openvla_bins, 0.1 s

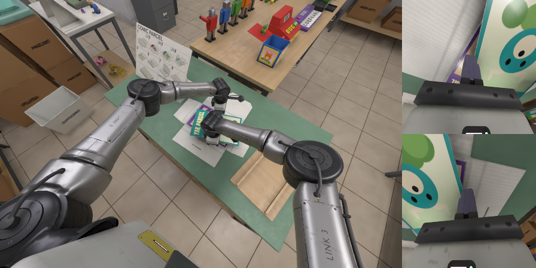R 74 38 686, 17 48 86, -23 87 -44, 0. L 117 -129 763, 17 45 88, -23 88 -41, 0. Base. Camera 1526, 0 -43 -90

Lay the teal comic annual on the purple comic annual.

121 124 133 128 134 141 3 130 127 132 127 134 140 0 128 128 128
